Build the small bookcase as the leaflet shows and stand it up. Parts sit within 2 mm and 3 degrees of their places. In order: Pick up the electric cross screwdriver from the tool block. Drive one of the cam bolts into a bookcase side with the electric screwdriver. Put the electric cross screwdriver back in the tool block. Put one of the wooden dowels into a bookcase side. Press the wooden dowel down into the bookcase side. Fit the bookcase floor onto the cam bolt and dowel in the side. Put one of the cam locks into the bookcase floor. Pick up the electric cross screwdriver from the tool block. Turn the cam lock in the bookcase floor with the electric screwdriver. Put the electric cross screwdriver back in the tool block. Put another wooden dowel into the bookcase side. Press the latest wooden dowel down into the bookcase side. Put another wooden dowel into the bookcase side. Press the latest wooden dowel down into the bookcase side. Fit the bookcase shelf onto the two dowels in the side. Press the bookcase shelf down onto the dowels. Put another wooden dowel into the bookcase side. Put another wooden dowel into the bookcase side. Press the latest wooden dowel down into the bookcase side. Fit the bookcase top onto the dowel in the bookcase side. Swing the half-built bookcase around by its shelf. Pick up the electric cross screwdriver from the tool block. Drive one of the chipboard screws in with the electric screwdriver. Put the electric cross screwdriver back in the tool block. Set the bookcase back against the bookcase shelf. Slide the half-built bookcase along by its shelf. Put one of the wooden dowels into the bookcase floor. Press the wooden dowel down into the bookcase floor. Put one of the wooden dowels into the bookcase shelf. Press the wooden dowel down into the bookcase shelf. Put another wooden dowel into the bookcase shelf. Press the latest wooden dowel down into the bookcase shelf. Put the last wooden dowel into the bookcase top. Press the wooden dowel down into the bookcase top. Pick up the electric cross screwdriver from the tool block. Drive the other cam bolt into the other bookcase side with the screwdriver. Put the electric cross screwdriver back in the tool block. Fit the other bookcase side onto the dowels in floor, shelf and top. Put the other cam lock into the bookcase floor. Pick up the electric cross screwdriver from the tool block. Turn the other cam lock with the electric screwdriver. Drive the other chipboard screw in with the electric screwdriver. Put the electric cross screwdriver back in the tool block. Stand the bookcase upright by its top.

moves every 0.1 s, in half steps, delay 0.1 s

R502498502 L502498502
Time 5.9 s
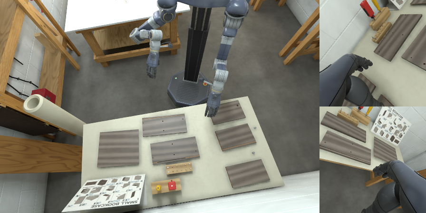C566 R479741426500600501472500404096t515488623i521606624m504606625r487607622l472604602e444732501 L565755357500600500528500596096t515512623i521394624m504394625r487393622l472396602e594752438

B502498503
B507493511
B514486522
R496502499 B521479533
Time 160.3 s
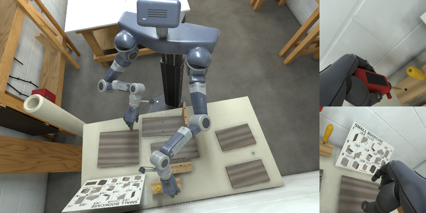C566 R444744326490596473466472411033t516514625i515579625m507544574r490540566l478540559e395736394 L498741240518598502487501599035t514480624i520430625m503430625r487438622l472434609e541712317

hold
Lt505451478r502506498
hold
L500502502
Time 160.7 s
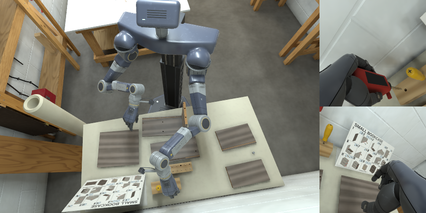C566 R444743326490596473466471411033t516514625i515579625m507544574r490540566l478540559e395736394 L498741240518598502487501599035t515480624i520430625m503430625r487438621l472434609e541712317

L504522501
L506538501500498500500
L508540501
L506532501498498502500
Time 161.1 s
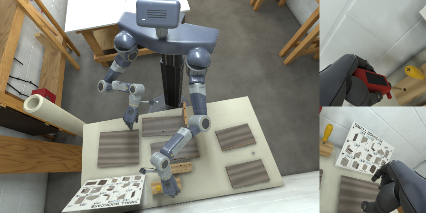C566 R444744326490596473466471411033t516514625i515579625m507544574r490540566l478540559e395736394 L499747239518598502486500599035t515480624i520430625m503430625r487438621l472434609e542716319

L504516501
L503502504
L501496504
hold
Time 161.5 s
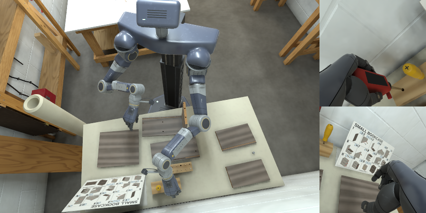C566 R444743326490596473466471411033t516514625i515579625m507544574r490540566l478540559e395736394 L500751239517598502485501599035t515480624i520430625m503430625r487438621l472434609e542717319

hold
hold
L500494502
hold
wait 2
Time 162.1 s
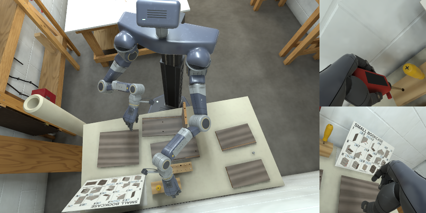C566 R444744326490596473466471411033t516514625i515579625m507544574r490540566l478540559e395736394 L500750239517598502485501599035t515480624i520430625m503430625r487438621l472434609e542717319

L500508502
L502518502
L503518504502500500500
L503512504
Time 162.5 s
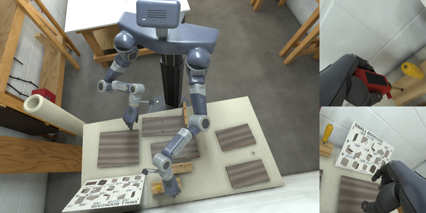C566 R444744326490596473466471411033t516514625i515579625m507544574r490540566l478540559e395736394 L500754239518598502485500599035t515480624i520430625m503430625r487438621l472434609e542718320

L501512504
L500510502
L500504502
hold
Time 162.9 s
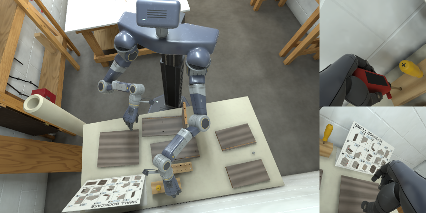C566 R444744326490596473466471411033t516514625i515579625m507544574r490540566l478540559e395736394 L500756239518598503485500599035t515480624i520430625m503430625r487438621l472434609e542719320

hold
L499496504
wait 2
L500514502
L500532502
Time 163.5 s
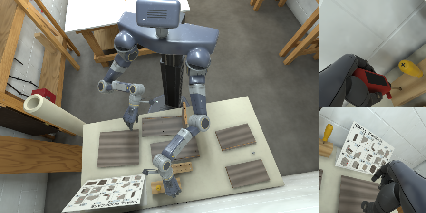C566 R444743326490596473466471411033t516514625i515579625m507544574r490540566l478540559e395736394 L500758239518598502485500599035t515480624i520430625m503430625r487438621l472434609e542720321

L501540504
L499538504
L499538504
L501534504
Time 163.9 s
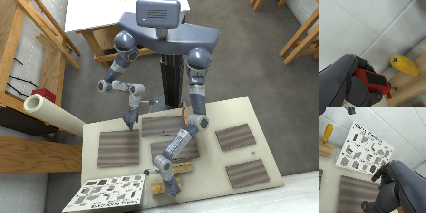C566 R444744326490596473466471411033t516514625i515579625m507544574r490540566l478540559e395736394 L500767239518598503485500599035t515480624i520430625m503430625r487438621l472434609e541723323

L501518504e498500500
Le499494496
L498496502
hold
